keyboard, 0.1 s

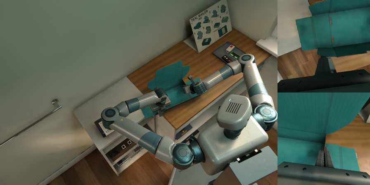R 229 1436 972, -26 76 59, 91 0 41, 2. L 32 1414 728, 0 100 0, 91 0 41, 0. Base. Camera 1455, -7 84 55, 100 9 0

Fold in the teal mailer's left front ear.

R> x2 L> d2 r4 w11
